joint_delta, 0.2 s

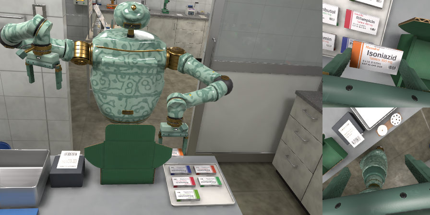R joints 134 65 -101 108 -119 137 -162, 398 -340 372, 0 0 -100, -42 -91 0, 110. L joints 87 41 -91 105 99 -96 95, 504 172 123, 22 -1 -98, -1 -100 1, 93. Torso joints 352. Base. Camera 1438 -88 822, -87 18 -46, 15 98 10

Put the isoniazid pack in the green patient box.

L509417491469505489557496 B500500500
